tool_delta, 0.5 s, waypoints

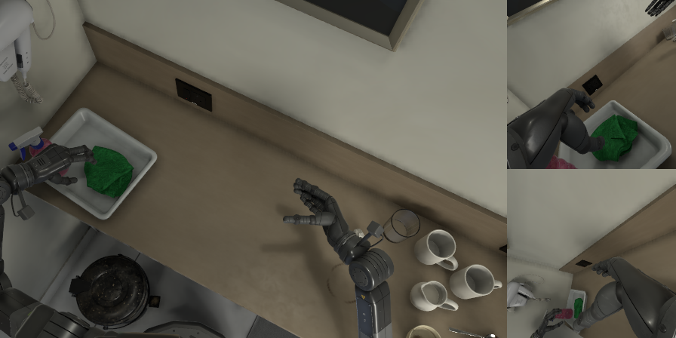R 156 975 338, -95 4 32, 31 38 87, 96, tips 15 -12 123, 21 106 124, 4 106 125, -13 107 122, -28 104 102. L -374 1116 461, 39 89 23, -64 44 -62, 58, tips 15 -10 124, 23 -83 125, 6 -83 125, -10 -40 66, -21 -39 60. Camera 1258, 6 92 39, 100 -6 0

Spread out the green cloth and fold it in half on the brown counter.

R500500500500500500500 L506500586482497519499t500500500i500500500m500500500r500500500l500500500
